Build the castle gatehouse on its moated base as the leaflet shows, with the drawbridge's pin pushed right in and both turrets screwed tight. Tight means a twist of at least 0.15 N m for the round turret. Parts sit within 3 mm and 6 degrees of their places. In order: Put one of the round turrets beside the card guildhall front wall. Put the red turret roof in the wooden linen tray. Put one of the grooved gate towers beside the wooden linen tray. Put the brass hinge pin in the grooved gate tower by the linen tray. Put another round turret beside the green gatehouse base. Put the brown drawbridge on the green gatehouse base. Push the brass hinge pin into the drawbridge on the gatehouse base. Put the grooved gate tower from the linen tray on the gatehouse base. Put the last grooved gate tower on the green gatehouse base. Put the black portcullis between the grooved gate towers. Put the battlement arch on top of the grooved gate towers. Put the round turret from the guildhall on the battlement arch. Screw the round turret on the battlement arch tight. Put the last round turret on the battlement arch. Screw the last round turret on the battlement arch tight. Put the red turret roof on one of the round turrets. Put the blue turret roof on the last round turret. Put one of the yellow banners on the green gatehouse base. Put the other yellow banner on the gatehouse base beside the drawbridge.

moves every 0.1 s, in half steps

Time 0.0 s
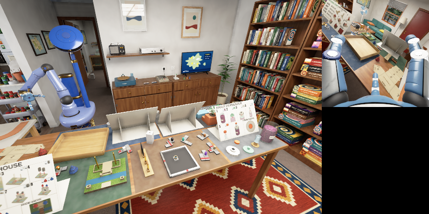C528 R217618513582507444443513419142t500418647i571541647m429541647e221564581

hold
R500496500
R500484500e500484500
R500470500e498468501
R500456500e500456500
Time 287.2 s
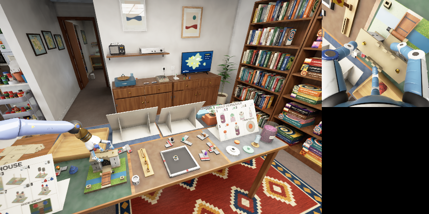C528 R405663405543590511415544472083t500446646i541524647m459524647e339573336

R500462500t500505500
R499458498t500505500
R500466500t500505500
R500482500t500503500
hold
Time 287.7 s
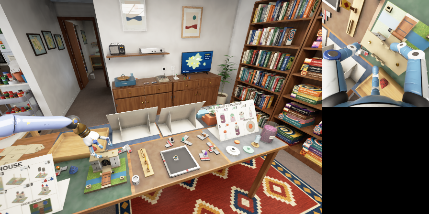C528 R405655405543590511415544472078t500453646i541524647m459524647e339569334

hold
R479500498500500503500t500503500i498499500m502498500
R452502496t500505500i496497500m504497500
R421502495499500506500t500505500e452480493
R401502495498500507500i496497499m504498499
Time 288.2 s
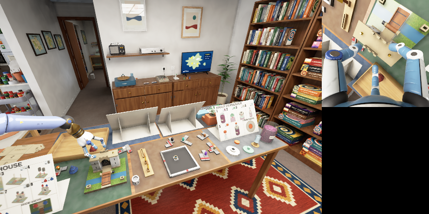C528 R393656404540591511413542472070t500457647i538521647m463522647e333566333

R392500494499500508500i498499500m502499500
R390502493497500510500
R390502493497502510500
R390504493496502508500
R390504493497500510500
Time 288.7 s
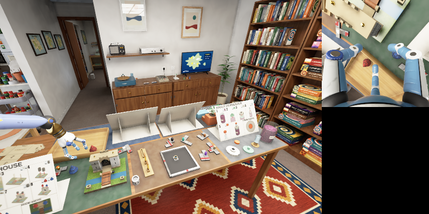C528 R364656402534594509411535472068t500458647i536521647m464521647e320561329

R390502493497500510500
R391502492497500510500
R391504495497500510500e454496489
R391504495497502510500
R390502493498502507500
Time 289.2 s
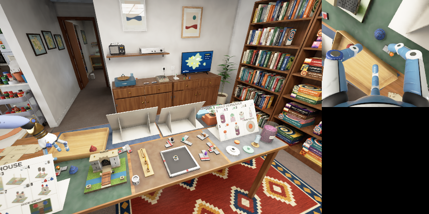C528 R335657400526596507408527472067t500458647i536521647m464521647e309558325

R392502494498500507500
R390502493497500510500
R391504495497500510500
R392504494497500510500
R390504493497500510500
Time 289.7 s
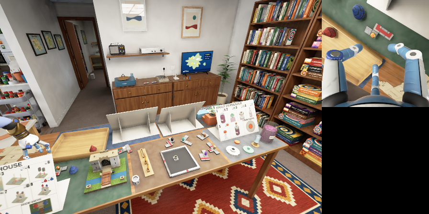C528 R306658398519598505406520471067t500458647i536521647m464521647e300559323

R390504493499500508500
R390502493499500508500
R390502493499500508500e460520497
R391504492497500510500e459524499
R391508495497500510500
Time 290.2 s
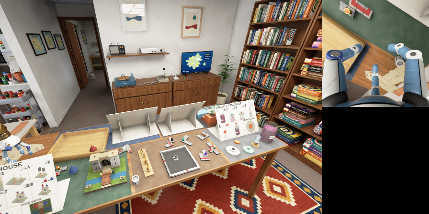C528 R277659396512599503405512471067t500458647i536521647m464521647e290564322

R396516496499500508500
R401526495499500508500
R408542494499500508500
R414556495498500511500
R421570495498500511500
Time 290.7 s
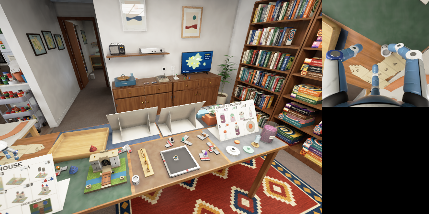C528 R252669394505600501404505471067t500458647i536521647m464521647e281575324

R429576496499500508500
R442566496500500507500
R458548497500500507500
R479526498
hold
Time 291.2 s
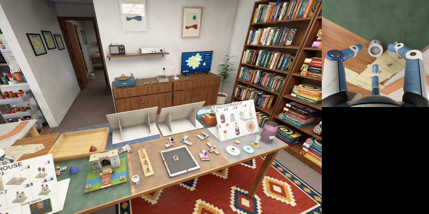C528 R241682393500600500404500472067t500458647i536521647m464521647e276587327

hold
R500498500
hold
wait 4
R498516501t500505500i496498500m503498500
R496532501t500504499i495498499m505497499
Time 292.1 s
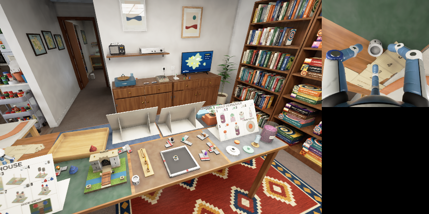C528 R240683393500600500404500472066t500459647i536520647m464521647e276588328

R494538499t500502500i498499500m502499500
R494530499500502500500t500502500i498499500m503499500
R497522500t500506499i493496498m507496498
R498516501500500500500t500501500i498499500m502499500
R500510500i501500500m499501500
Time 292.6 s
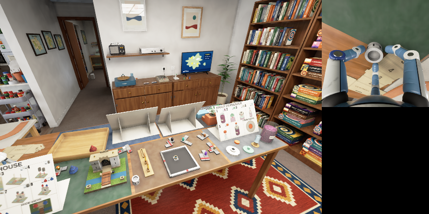C528 R239690393500600500404500472052t500465646i529517645m471517645e275593329

Ri504502501m496502501
hold
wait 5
Rt500504500i496498500m504498500
hold
Rt500504500m504498500
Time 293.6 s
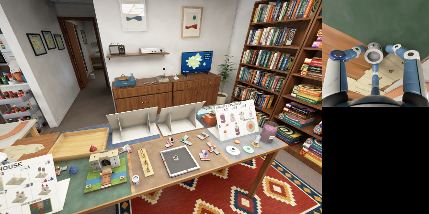C528 R239691393500600500404500472053t500465646i530518646m470517646e275594329

Rt500504500i496498500m504498500
Rt500504500i496498500m504498500
Rt500504500m504498500
Rt500504500i497498500m504498500
Rt500504500i497498500m504498500
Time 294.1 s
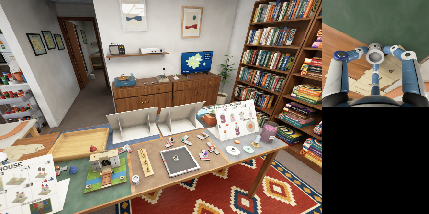C528 R239691393500600500404500472042t500471646i525515646m475515646e275594329

Rt500504500i497498500m504497500
Rt500501500i500499500m501499500
Rt500504499i495497498m506496498
Rt500508497i489494496m511493495
Rt500511495i486492494m514491493
Rt500511496m513492494
hold
Rt500510497
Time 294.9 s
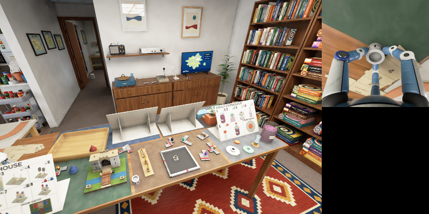C528 R239691393500600500404500472038t500473646i523514646m477514646e275594329

hold
Ri488493495
hold
R500488500
R502466499
R502446496t500506498i492495497m508495497
R504434492
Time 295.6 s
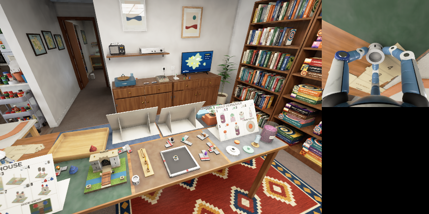C528 R239685393500600500404500472038t500473646i524514646m477514646e276589328

R505422484e502440473
R510408470t500508497i490495496m510494496
R514400462t500509496i489494495m511493495
R514398459t500510496i488493495m513492495
R513408465
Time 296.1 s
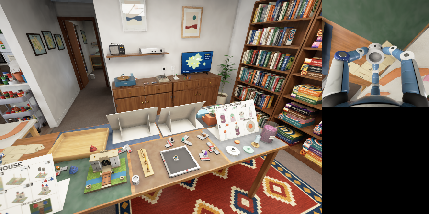C528 R242661386500600501404500472038t500473646i523514646m477513646e279569319

R510428473
R507454482
R504478492
hold
R500500500
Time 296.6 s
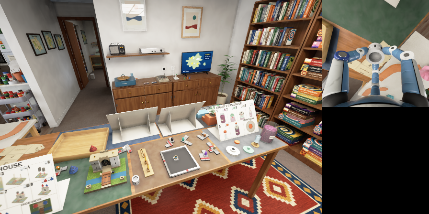C528 R243651381500600500404500472038t500473646i523513646m477513646e281562314

hold
hold
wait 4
B500498500
B500492500
B500483499
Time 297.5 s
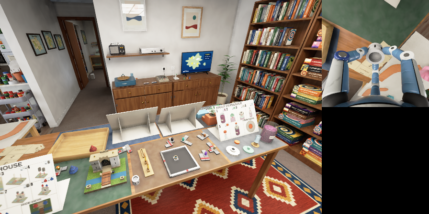C528 R244651382500600500404500472038t500473646i523513646m477513646e282562315

B500473499
B501464499
B501456499
B501449498
B500444498
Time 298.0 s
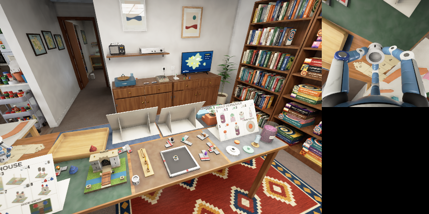C528 R264651389500600500404500472038t500473646i523513646m477513646e301562321

B500440498
B501437498
B501435498
B501434498
B501436498
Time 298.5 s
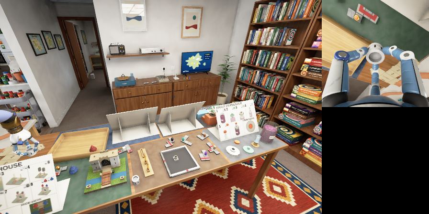C528 R296651399500600500404500473038t500473646i523513646m477513646e332562332

B500439497
R524510525497502502500 B500443498
B501448497
R494502499 B501457499
B500466500
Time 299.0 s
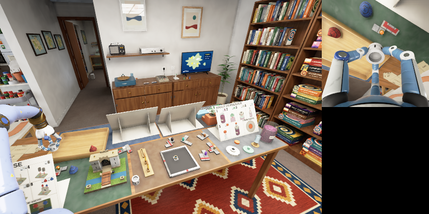C528 R323650408500600500403500474038t500473646i523513646m477513646e361563343

B500475499
B500484499
hold
hold
hold
